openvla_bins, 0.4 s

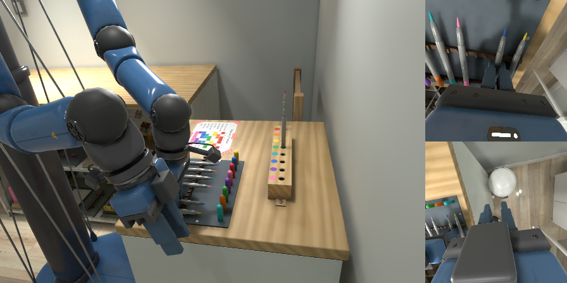R -58 153 484, 41 83 37, -22 49 -84, 24. L -88 137 709, -3 86 50, -22 49 -85, 10. Base. Camera 1273, -9 -87 -48

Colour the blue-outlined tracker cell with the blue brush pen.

128 128 128 128 128 128 66 127 124 126 127 127 128 0 128 128 128
